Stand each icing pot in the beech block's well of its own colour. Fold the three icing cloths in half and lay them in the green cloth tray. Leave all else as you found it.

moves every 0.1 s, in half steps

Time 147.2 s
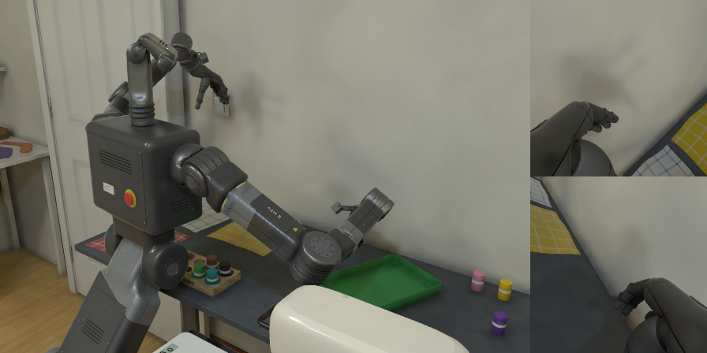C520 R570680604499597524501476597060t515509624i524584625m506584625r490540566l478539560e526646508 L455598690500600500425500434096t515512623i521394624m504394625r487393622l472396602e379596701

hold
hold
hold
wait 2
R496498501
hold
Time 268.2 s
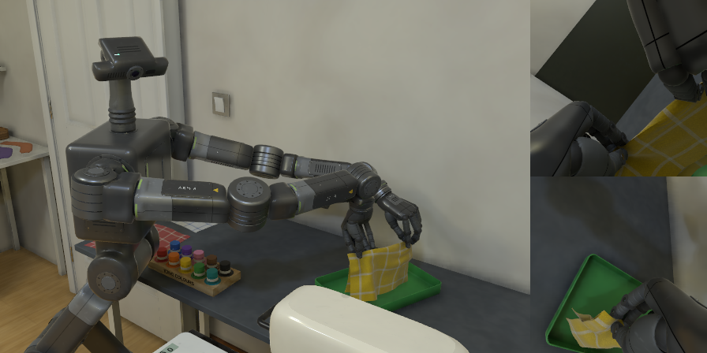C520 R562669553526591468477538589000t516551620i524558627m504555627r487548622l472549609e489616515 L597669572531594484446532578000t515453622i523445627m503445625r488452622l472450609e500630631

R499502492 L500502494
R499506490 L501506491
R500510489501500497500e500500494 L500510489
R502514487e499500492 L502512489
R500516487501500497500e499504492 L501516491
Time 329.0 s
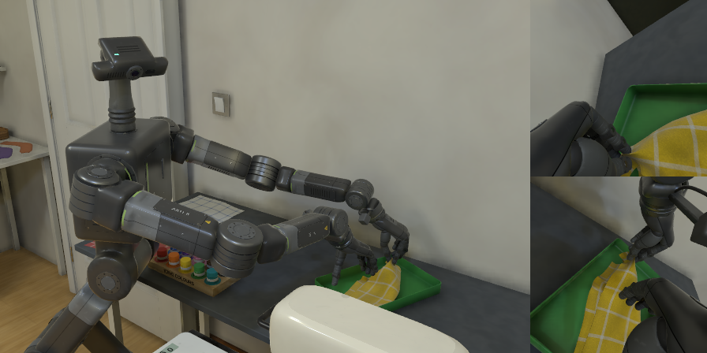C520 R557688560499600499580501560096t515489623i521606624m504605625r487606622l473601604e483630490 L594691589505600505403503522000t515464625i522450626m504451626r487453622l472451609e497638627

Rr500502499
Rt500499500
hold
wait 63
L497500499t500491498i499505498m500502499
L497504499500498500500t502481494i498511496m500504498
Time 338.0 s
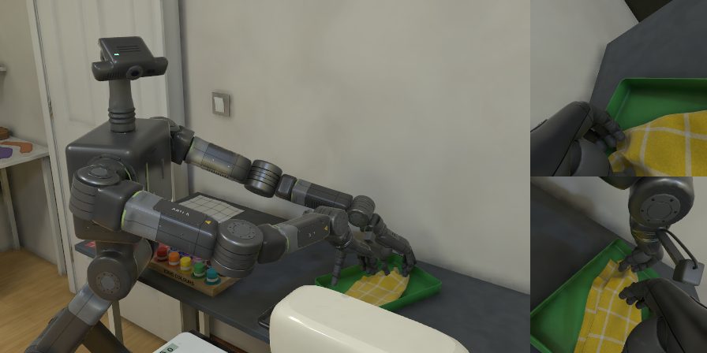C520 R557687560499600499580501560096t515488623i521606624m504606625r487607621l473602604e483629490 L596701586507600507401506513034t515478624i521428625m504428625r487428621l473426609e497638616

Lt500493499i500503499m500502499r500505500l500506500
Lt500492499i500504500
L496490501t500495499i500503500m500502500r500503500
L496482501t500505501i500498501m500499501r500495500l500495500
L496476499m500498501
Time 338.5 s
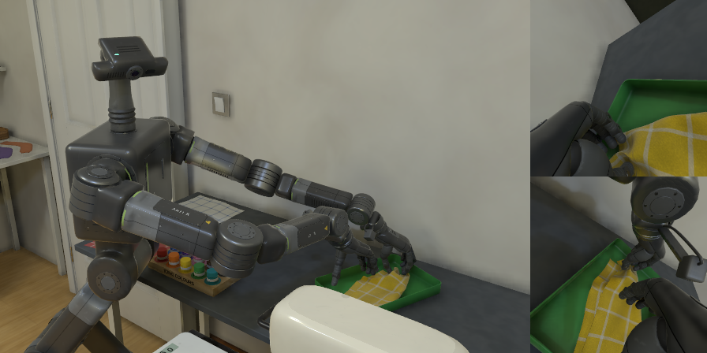C520 R557687560499600499580501560096t515488623i521606624m504606625r487607621l473602604e483629490 L596699587507600507401506513028t515473624i521431625m504430625r487431621l472429609e497638617

L497474497
L497472499
L498472501
L496476501
L496480499
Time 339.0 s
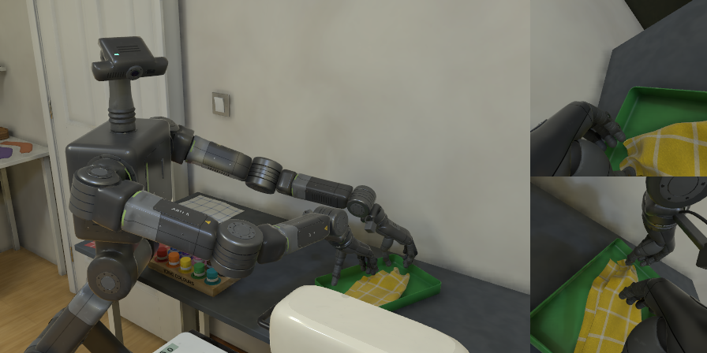C520 R557687560499600499580501560096t515488623i521606624m504606625r487607621l473602604e483629490 L596693587507600507401506513033t515477624i521429626m504429625r487428621l472426609e498637620

L496486499
hold
hold
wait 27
R495496498t500501501m500499500r501499500l499502499 L496498501499498498500
R490494495t500503501i500498501m500497500r501497500l499501500 L494498502499494498500
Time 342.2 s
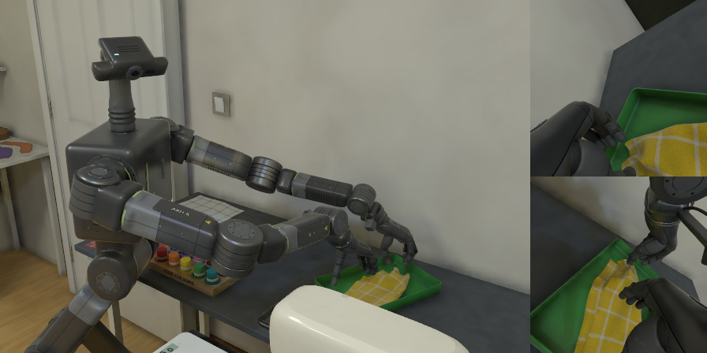C520 R557687560499600499580501560096t515487623i521606624m504606625r487607621l473602604e483629490 L596692587507600507401506513033t515477624i521429626m504429625r487428621l472426609e498637621

R487492492500498500500 L490500501500490500500
R483492489500496500500t500504501i500496501r500497500l500498501 L487498500498486501500
R478490486500496500500t500503501i500496501r500497500 L486500503498482501500
R475488483500496500500t500510502i500493501m500498500r500495500l500497502 L484500503498478501500
R473486482500494500500t500504500i500496500m500495500l500499500 L482500504496476501500
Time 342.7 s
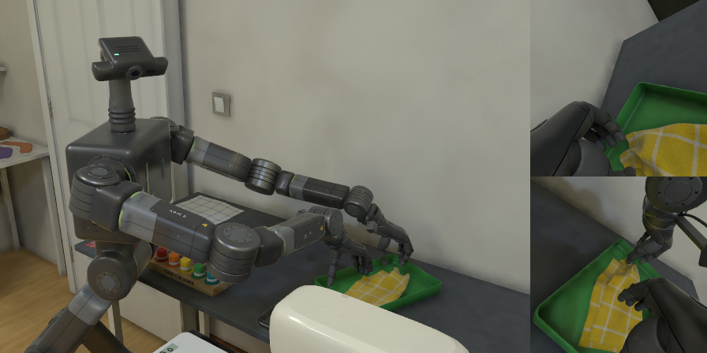C520 R553686557500600499579501562092t515494625i521600626m504603625r488601621l472601604e482629484 L594693587506600506400506498033t515477624i521429626m504429625r487428621l472426609e497639623

R473486482500494500500t500503500i500496500r500494500l500498501 L483502506496476501500
R471488483500494500500t500500499i500498500m500495500l500497501 L483502506496476501500e501502502
R471488483500494500500t500503500i500496500m500495500r500494500l500496502 L482502504498476501500
R471486483500494500500t500503500i500496500m500495500 L483500506498476501500
R473486482500494500500t500504500i500496500m500495500r500495500l500497501 L483502506496476501500
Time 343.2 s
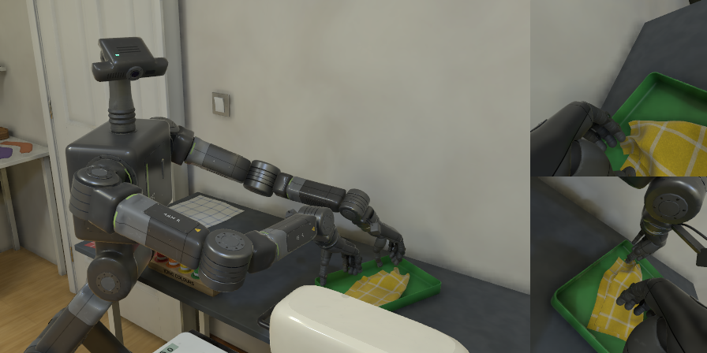C520 R546683553500600499575500566081t515499625i521594626m504596625r488594621l473593608e478628475 L590694589504600504403505478033t515477624i521429626m504429625r487428621l472426609e496641624

R473488482i500496500m500495500 L483500506496476501500
R471488483501496502500t500503500i500496500m500495500r500495500l500497501 L482500504498478501500
R473488484501494502500t500503500i500496500m500495500l500498501 L485502505498478501500
R476488485500494500500t500503500i500496500m500495500r499496500l500497501 L485502505498480501500
R479490488500496500500t500503500m500496500e492488484 L487500505498482501500
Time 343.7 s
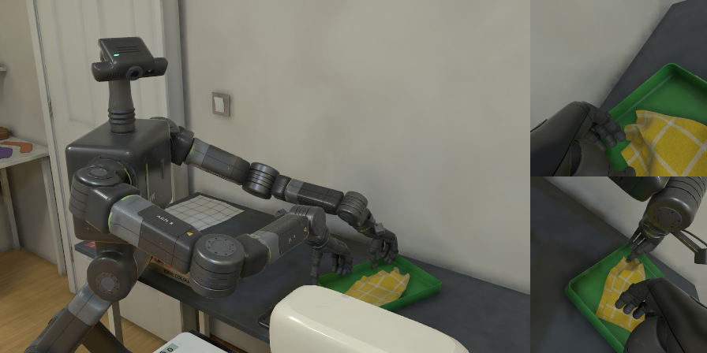C520 R539680548500600500572500570068t515504625i521587626m504587625r488587621l473589609e475627468 L586695590502600502410503456033t515477624i521429626m504429625r487428621l472426609e496643623

R484492491t500503500i500497500m500497500r500498500l500497500 L488500502498486501500
R487494494500498500500t500503500l500499500 L492500501498490501500
R492496496t500503500 L494500502
R496496499t500504500i500498500m500498500 L496496501500498500500
Rt500511499i500494499m500496499
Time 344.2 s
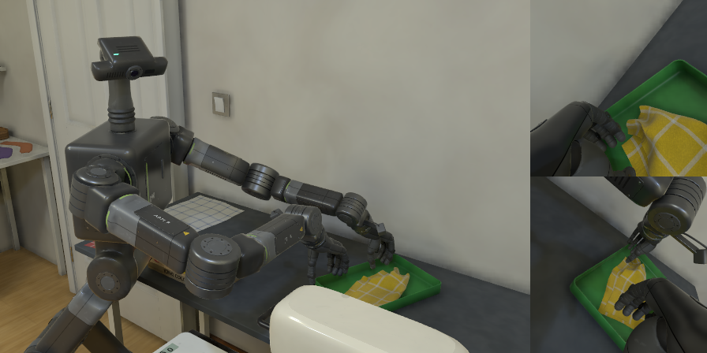C520 R537679546500600500571500571061t515508625i521584626m504584625r488585621l473587609e473626466 L584695590502600501414502449033t515477624i521429626m504429625r487428621l472426609e495643622

Rt500500499i500500499m499500500
Rt500498500i500502500m500501500
hold
Rm500501500
Lt500504501i501495501m500498500r500501500
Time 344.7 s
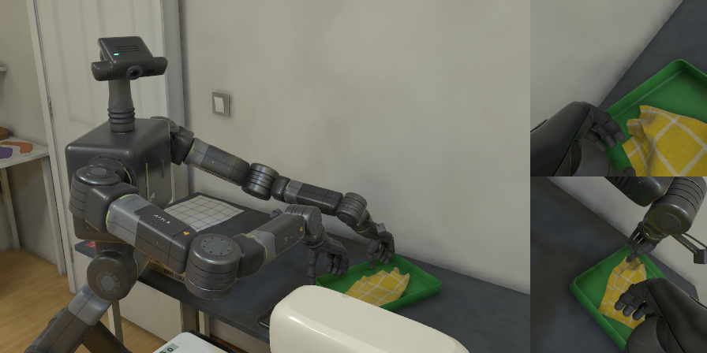C520 R536679546500600500571501571060t515509625i521584625m504584625r488585621l473587609e473626466 L584695590502600501414502448033t515477624i521429626m504429625r487428621l472426609e495643622

Lt499515502i501484502m500489502r501512495l501505499
Lt500526501i502473501m501477502r502529476l504521490
Lt500528499i502473498m502471500r502531456l507535469
Lt500521497i502482497m502476498r502517457l505527459
Lt500511497i501492497r501504473l502511464
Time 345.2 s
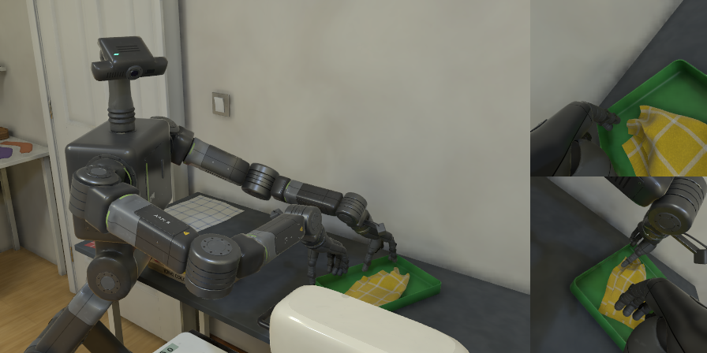C520 R536679546500600500571501571060t515509625i521584625m504584625r488585621l473587609e473626466 L584695590502600501414502448096t515509624i524397625m506396626r490460575l479462573e495643622

Ll500501480
Li500497499
Lt500494501i500501500m500502500r500500495l500500497
L498498501t500488501i500506500m500508500
L498500501500498500500t500484501i500510500m500512500
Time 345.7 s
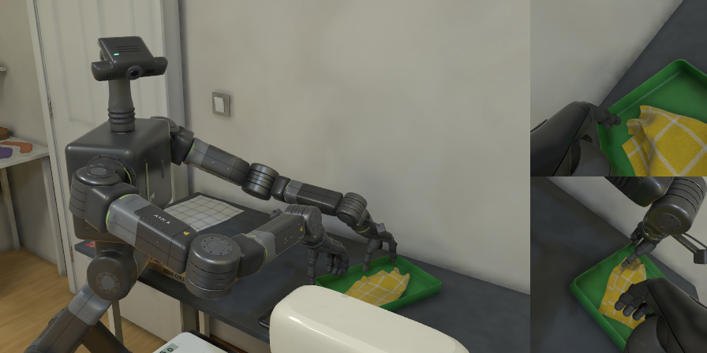C520 R536679546500600500571501571060t515509625i521584625m504584625r488585621l473587609e473626466 L584696590502600501414502448087t515503624i523403627m506399625r490460566l478461560e495643622

L498500501t500487500m500512500
L498500501500498500500t500488500i500508499m500512500
Lt500486500i500511500m500512500
L496500501500498500500t500486500i500512500m500512500
L497500503500496500500t500494500i500512500m500512500
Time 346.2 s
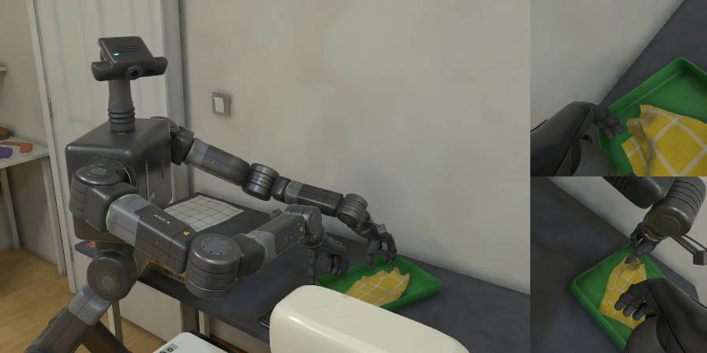C520 R536679546500600500571501571060t515509625i521584625m504584625r488585621l473587609e473626466 L584696591501600501415502447049t515482624i523419626m506418625r490460566l478461560e495643621

Lt500498500i500511500m500511500
L498500501498498501500t500498500i500505500m500505500
Li500504500m500504500
L496500501500498500500t500497500
Lt500495499i500504499m500504499l501500499
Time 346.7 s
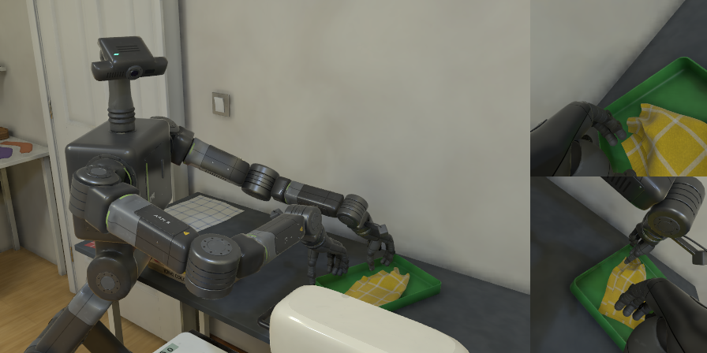C520 R536679546500600500571501571060t515509625i521584625m504584625r488585621l473587609e473626466 L584697591501600501417501445037t515480624i523428625m506427625r490460566l478461560e495643620

L496500501500498500500t500499500i500501500m500501500l501500500
L498500501
L498500501500498500500
L498500501500496500500i500499500
hold
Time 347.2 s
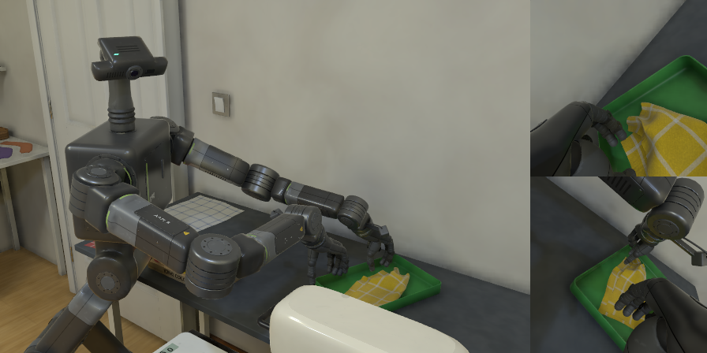C520 R536679546500600500571501571060t515509625i521584625m504584625r488585621l473587609e473626466 L584698591501600501418501443036t515479624i523428625m506428625r490460566l479461560e496643619

L496500501
L496500501500498500500
L496502501
L498504501
L498510501
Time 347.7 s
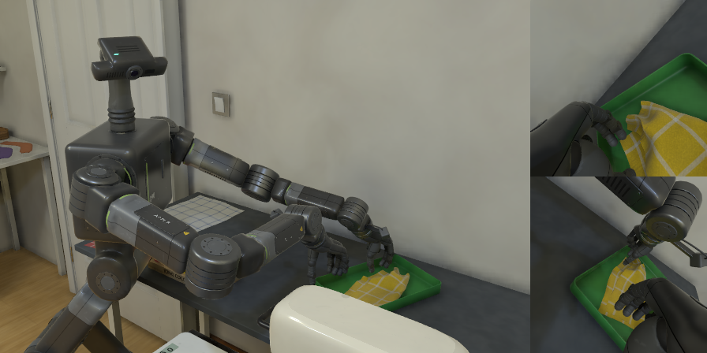C520 R536679546500600500571501571060t515509625i521584625m504584625r488585621l473587609e473626466 L584699591501600501419501442036t515479624i523428625m506428625r490460566l479461560e495643619

L498516501
L498516501
L498512501
L498508501
L496504501
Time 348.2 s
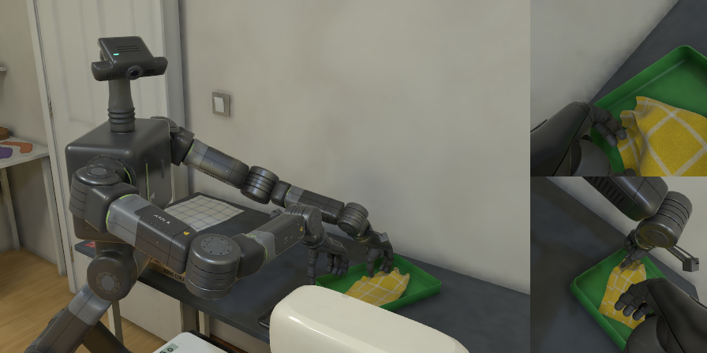C520 R536679546500600500571501571060t515509625i521584625m504584625r488585621l473587609e473626466 L584703591501600501418501442036t515479624i523428625m506428625r490460566l479461560e495644617

L496500501
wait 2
L498498501
L498502501
L498504501
L498506501
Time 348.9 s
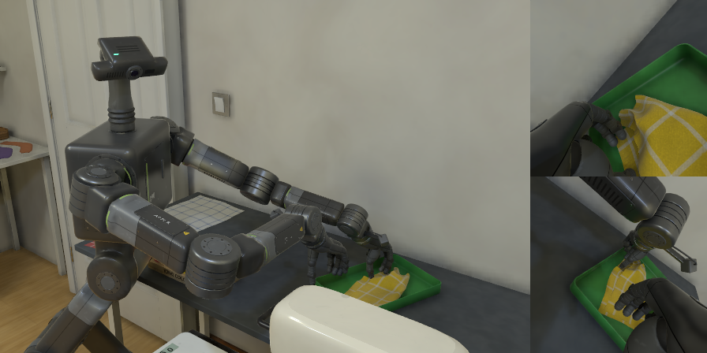C520 R536679546500600500571500571060t515509625i521584625m504584625r488585621l473587609e473626466 L584704591501600501418501442036t515479624i523428625m506428625r490460566l479461560e495644617

L498506501
L496508501
hold
Lt501500500
Lm501499500
hold
Lt502500501
Lm500499500
Lt501496500i500505500m500505500
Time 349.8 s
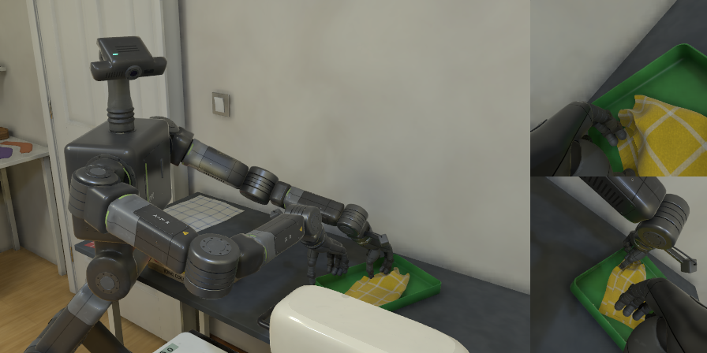C520 R536679546500600500571500571060t515509625i521584625m504584625r488585621l473587609e473626466 L584704591501600500418501442036t514478624i523427625m507427625r490460566l479461560e495644616

L497506503t501495500
Lt501495500i500505500
Lt501495500i500505500m499505500
Lt501495500i500505500m499505500
Lt501495500i500505500m500505500
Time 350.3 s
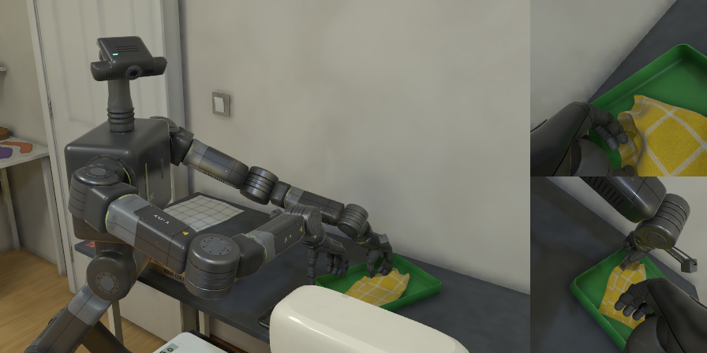C520 R536679546500600500571500571060t515509625i521584625m504584625r488585621l473587609e473626466 L584704591501600500418501442024t515474625i523435625m506435625r490460566l479461560e495644616

L497508503t500495500i500505500m500505500
Lt500495500i500505500m500505500
Lt500495500i500505500m500505500
L498506505t501494500i500506500m500505500
Lt501494500i500506500m500505500
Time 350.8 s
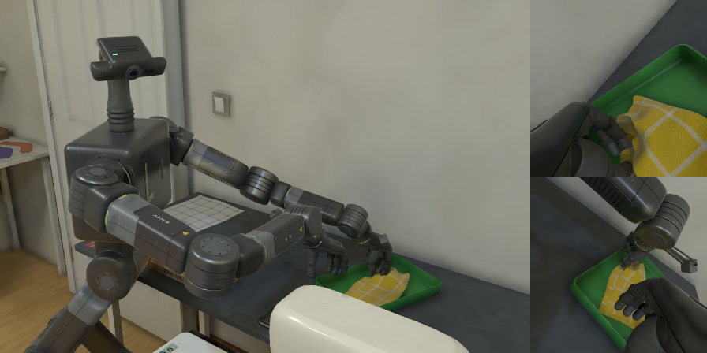C520 R536679546500600500571500571060t515509625i521584625m504584625r488585621l473587609e473626466 L584704590501600500418501442012t514469625i524442626m506443625r490460566l479461560e495644616

Lt501494500i500507500m500505500
Lt500494500i500507500m500505500
Lt500494500i500507499m500506500
Lt500494499i500506498m500506499
L497508503t500496499i499504499m500502499
